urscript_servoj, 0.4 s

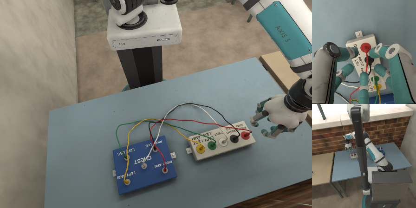R joints -41 50 67 0 61 100, 574 450 984, 2 3 -100, 51 -86 -1, 42, tips 0 -30 146, 27 -9 146, 16 23 147, -17 23 147, -27 -9 147. Torso joints 719. Base. Camera 731 74 1522, -46 0 -89, 9 99 -5
servoj([-0.7159, 0.8703, 1.1739, 0.0065, 1.0626, 1.7536])
rq_move(188)
set_thumb([0.000, -0.030, 0.146])
set_index([0.027, -0.009, 0.146])
set_middle([0.016, 0.023, 0.147])
set_ring([-0.017, 0.023, 0.147])
set_little([-0.027, -0.009, 0.147])
set_torso([0.719])
set_base([0.000, 0.000, 0.0000])

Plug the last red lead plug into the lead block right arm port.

servoj([-0.7179, 0.5405, 1.6029, 0.0012, 0.7502, 1.7569])
rq_move(162)
set_thumb([0.000, -0.037, 0.146])
set_index([0.034, -0.011, 0.146])
set_middle([0.022, 0.030, 0.147])
set_ring([-0.022, 0.030, 0.147])
set_little([-0.035, -0.011, 0.147])
set_base([0.000, 0.000, -0.0002])
